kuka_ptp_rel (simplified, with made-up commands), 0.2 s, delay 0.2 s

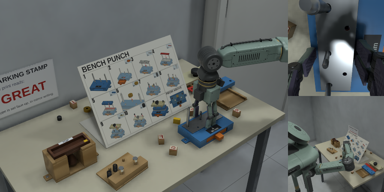R joints 59 104 -87 109 104 -88 -26, 695 -25 850, 1 0 -100, -97 23 -1, 63. Torso joints 590. Base. Camera 202 947 1657, 52 -65 -55, -79 -62 -1

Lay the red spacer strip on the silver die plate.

PTP_REL {A1 0.19, A2 0.37, A3 0.78, A4 -0.12, A5 0.60, A6 -0.62, A7 -0.13}
GRIP(68.8)
